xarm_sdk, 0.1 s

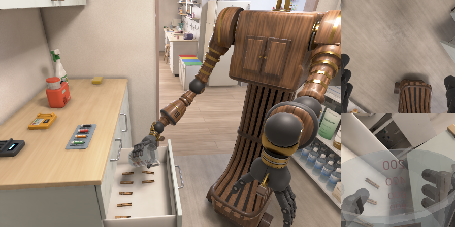R 593 -344 213, 89 39 -25, 40 -37 84, 74, tips 0 -50 144, 23 41 146, 0 41 146, -23 41 147. L 699 237 442, 0 0 -100, 0 -100 0, 126, tips 0 76 145, 23 -74 147, 0 -74 147, -23 -74 147. Camera 1178 305 922, -69 -56 -46, -64 77 2
right.set_servo_cartesian([592.6, -344.4, 213.2, 106.7, -29.1, 105.5])
right.set_gripper_position(497)
right.move_thumb(0.0, -50.3, 143.9)
right.move_index(23.0, 40.9, 146.2)
right.move_middle(0.0, 41.1, 146.4)
right.move_ring(-23.0, 41.0, 146.6)
left.set_servo_cartesian([699.4, 236.9, 442.0, -180.0, 0.0, 0.0])
left.set_gripper_position(850)
left.move_thumb(0.0, 75.8, 144.9)
left.move_index(23.0, -74.1, 146.5)
left.move_middle(0.0, -74.1, 146.5)
left.move_ring(-23.0, -74.1, 146.5)

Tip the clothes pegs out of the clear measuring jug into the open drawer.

right.set_servo_cartesian([602.4, -339.5, 193.5, 107.6, -15.0, 105.9])
right.set_gripper_position(396)
right.move_thumb(0.0, -33.1, 144.1)
right.move_index(23.0, 28.0, 144.7)
right.move_middle(0.0, 28.2, 144.7)
right.move_ring(-23.0, 28.0, 144.8)
left.set_servo_cartesian([699.1, 236.9, 442.2, -180.0, 0.0, 0.0])
